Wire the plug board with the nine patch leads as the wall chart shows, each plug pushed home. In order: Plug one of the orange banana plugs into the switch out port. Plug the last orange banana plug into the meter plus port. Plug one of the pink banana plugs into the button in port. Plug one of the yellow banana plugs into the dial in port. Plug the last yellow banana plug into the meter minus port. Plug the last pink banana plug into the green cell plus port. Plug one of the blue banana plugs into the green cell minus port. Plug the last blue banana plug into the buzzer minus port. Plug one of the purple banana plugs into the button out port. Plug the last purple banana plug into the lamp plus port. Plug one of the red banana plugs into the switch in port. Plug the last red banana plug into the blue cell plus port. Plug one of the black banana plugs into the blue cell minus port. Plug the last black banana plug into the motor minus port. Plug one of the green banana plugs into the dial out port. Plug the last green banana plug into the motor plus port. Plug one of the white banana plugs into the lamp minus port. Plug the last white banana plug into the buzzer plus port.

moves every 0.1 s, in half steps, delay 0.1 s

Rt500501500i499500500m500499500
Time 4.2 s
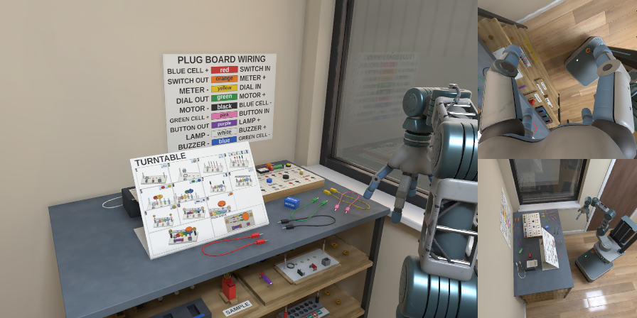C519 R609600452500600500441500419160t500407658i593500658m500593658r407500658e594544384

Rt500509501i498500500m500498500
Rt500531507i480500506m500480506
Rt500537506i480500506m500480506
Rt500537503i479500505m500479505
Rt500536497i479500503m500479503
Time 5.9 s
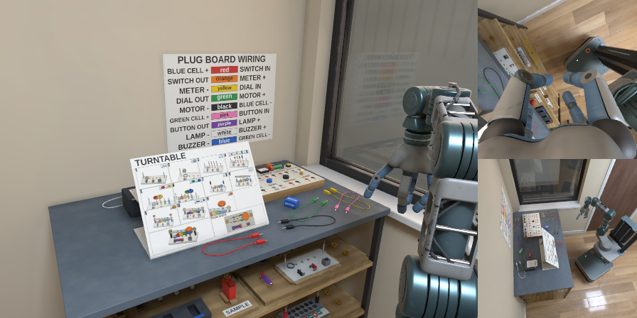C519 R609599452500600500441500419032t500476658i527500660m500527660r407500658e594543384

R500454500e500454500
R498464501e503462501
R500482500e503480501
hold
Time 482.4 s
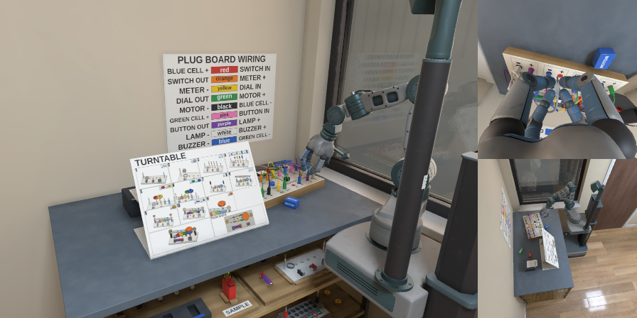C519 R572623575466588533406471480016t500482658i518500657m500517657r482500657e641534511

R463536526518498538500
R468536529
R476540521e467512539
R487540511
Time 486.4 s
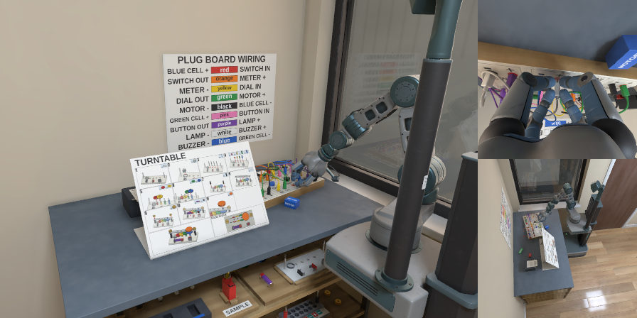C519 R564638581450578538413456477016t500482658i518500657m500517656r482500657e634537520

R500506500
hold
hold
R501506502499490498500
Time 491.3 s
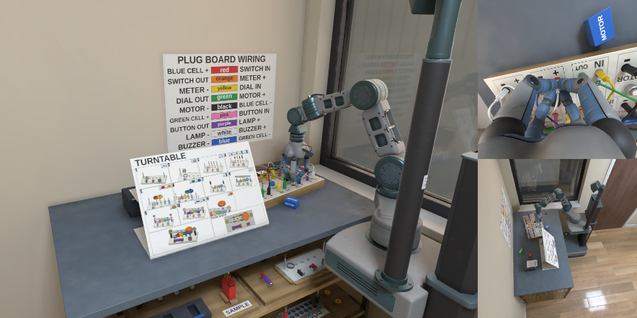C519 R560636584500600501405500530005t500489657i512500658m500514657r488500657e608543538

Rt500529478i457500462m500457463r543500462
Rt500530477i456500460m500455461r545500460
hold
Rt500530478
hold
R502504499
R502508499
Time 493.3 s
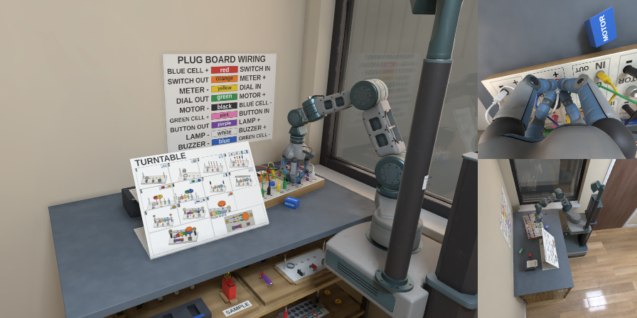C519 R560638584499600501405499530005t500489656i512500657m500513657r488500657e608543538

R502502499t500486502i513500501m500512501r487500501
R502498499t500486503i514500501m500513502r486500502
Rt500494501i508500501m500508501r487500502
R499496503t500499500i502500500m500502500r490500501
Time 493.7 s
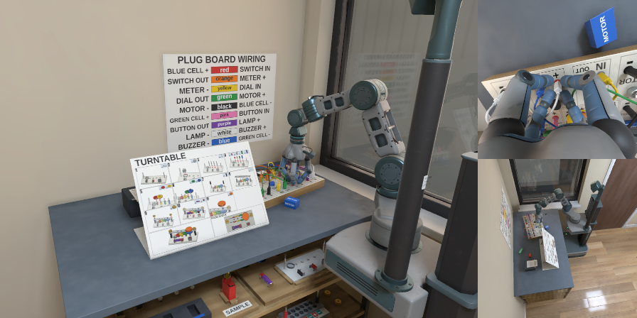C519 R561638583500600500405500530028t500476658i523500657m500523657r479500657e608543538

Rr493500501
R501494502t500501500
R501488502t500501500m500499500
R501476502r498500501
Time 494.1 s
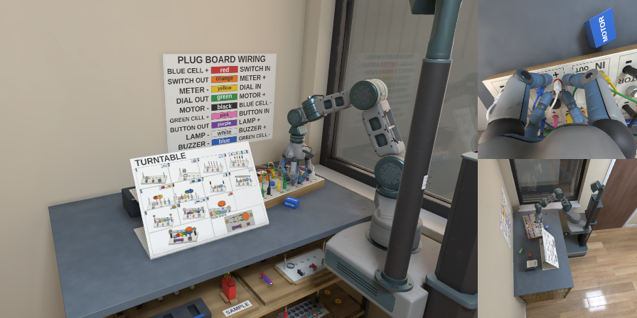C519 R560637583500600500405500530032t500475658i525500657m500525657r472500657e608543538

R500458500
R500436500r499500501
R500410500r501500501
R500390500r503500500
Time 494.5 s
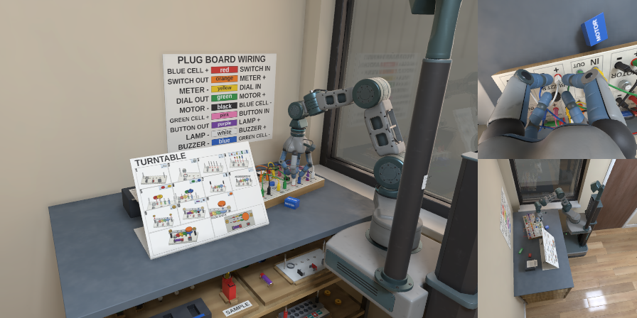C519 R561629584500600500405500530030t500475658i525500657m500525657r471500658e610541536

R500382500r504500499
R500388500e502496495
R500416500
R500446500
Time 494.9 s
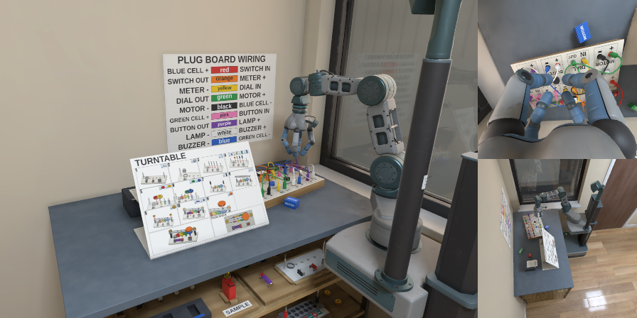C519 R561605584499600500405499530030t500475658i525500657m500525657r474500658e612539533

R497474499
hold
hold
hold
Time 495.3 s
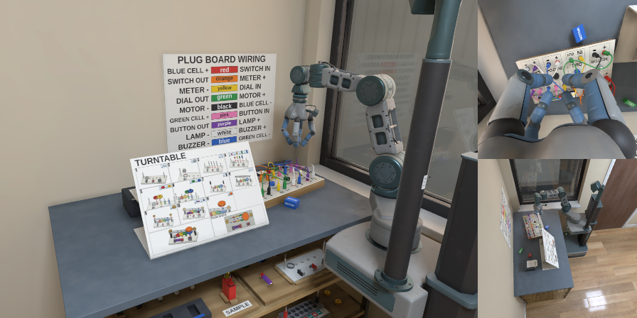C519 R560598583500600500405500530030t500475658i525500657m500525657r475500657e612539533

R511494483505500502500t500494500i506500500m500506500r495500500
R526484465512500509500t500482500i518500500m500518500r483500500
R543472442517498513500t500478500i522500500m500522500r479500500
R553466428521498516500i517500500r483500500
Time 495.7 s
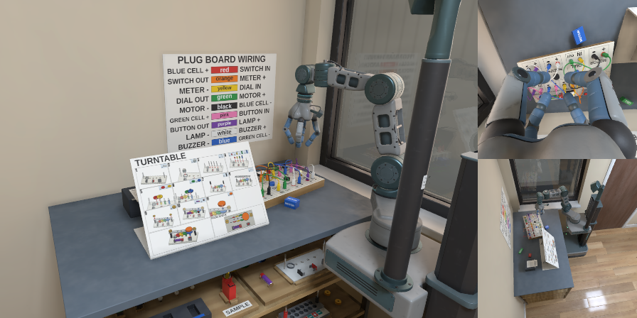C519 R564596579496600506405494530051t500464658i534500658m500534658r466500658e617537528

R553466423523500515500
R549468429523500515500
R538476446517498511500
R526484465509500507500
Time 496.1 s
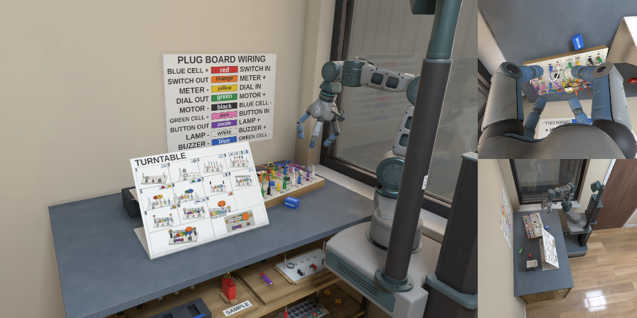C519 R574589564484596522406478527076t500452658i547500658m500547658r453500658e640535511

R511492483503500503500
hold
hold
hold
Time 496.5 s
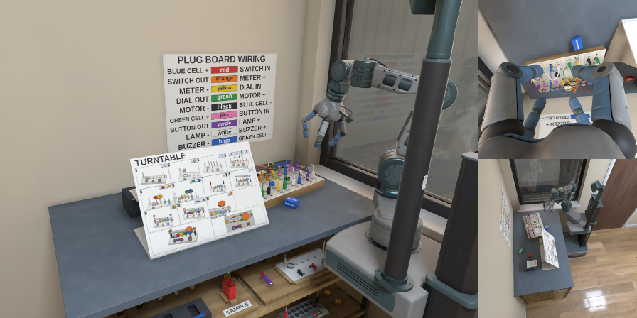C519 R577587561481595525407475526076t500452658i547500658m500547658r453500658e647537509

hold
hold
R500500500
hold
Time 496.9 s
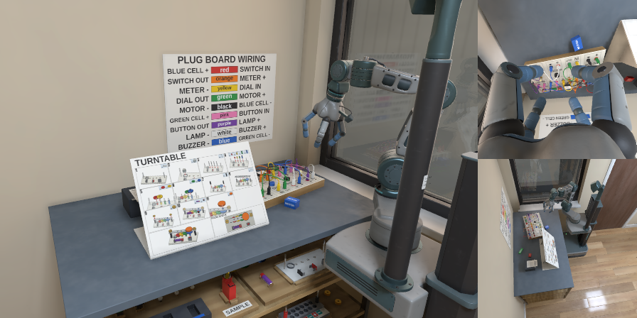C519 R577587561482595525407475526076t500452658i547500658m500547658r453500658e647537509

hold
hold
hold
hold
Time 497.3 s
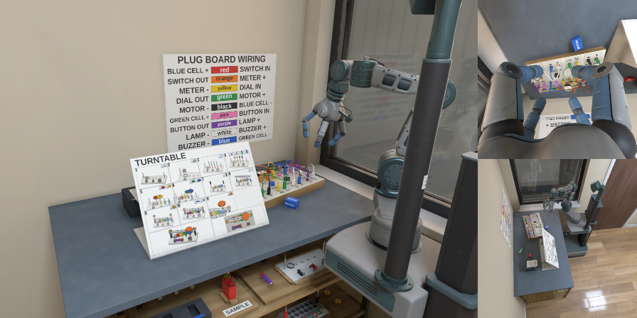C519 R577587561482595525407475526076t500452658i547500658m500547658r453500658e647537509

done
